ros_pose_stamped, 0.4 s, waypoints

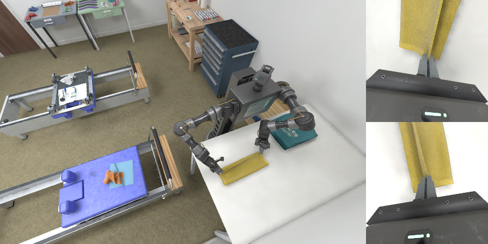R 411 -426 840, 41 50 -76, 88 0 47, 2. L 401 -37 838, 47 -9 -88, -88 1 -47, 3. Base. Camera 603 -818 2081, -51 20 -84, 39 92 -2
right_pose: {position: {x: 0.4107, y: -0.4265, z: 0.8398}, orientation: {x: -0.616, y: -0.708, z: -0.344, w: 0.011}}
right_gripper: {position: 0.0025}
left_pose: {position: {x: 0.4007, y: -0.0366, z: 0.8378}, orientation: {x: -0.676, y: 0.695, z: -0.200, w: 0.141}}
left_gripper: {position: 0.0027}
base: {forward: 0.0000, left: 0.0000, turn_left: 0.000}

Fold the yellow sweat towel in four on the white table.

right_pose: {position: {x: 0.4098, y: -0.4258, z: 0.8376}, orientation: {x: -0.631, y: -0.707, z: -0.320, w: 0.011}}
right_gripper: {position: 0.0000}
left_pose: {position: {x: 0.3984, y: -0.0371, z: 0.8367}, orientation: {x: -0.676, y: 0.695, z: -0.200, w: 0.142}}
left_gripper: {position: 0.0002}
